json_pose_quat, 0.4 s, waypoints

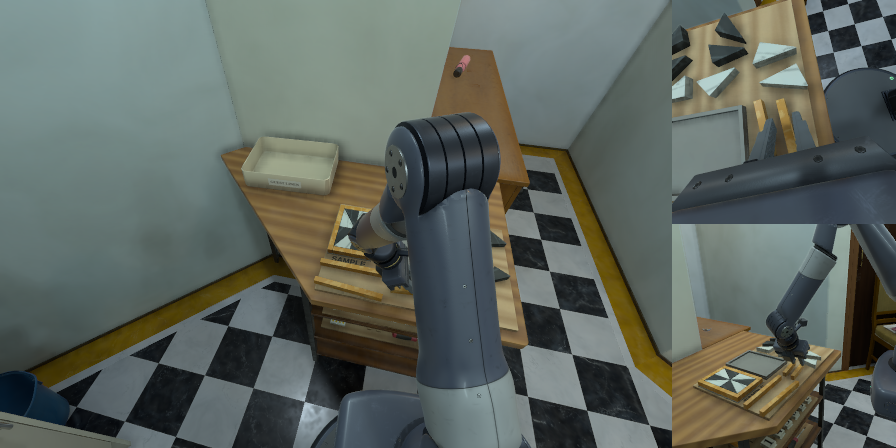R 440 39 64, 3 -57 -82, -100 -5 0, 26. Base. Camera 18 167 750, 65 11 -76, 16 -99 0
{"arm": {"position": [0.440, 0.039, 0.064], "rotation": [0.206, 0.691, -0.658, 0.218], "gripper": 0.026}, "base": [0.000, 0.000, 0.000]}

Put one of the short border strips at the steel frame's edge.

{"arm": {"position": [0.441, 0.039, 0.039], "rotation": [0.207, 0.690, -0.658, 0.218]}}
